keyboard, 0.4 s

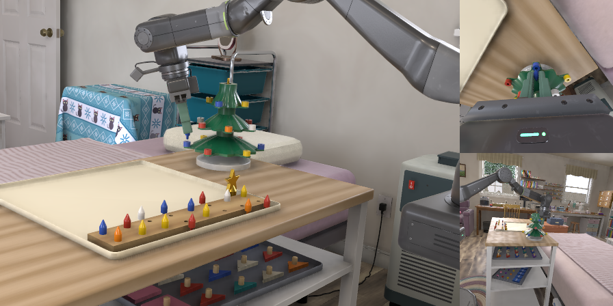R -83 272 1436, 25 97 3, -11 0 99, 9. Base. Camera 1158, 1 22 97, 100 -6 0

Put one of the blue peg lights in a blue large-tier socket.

> f6 x2
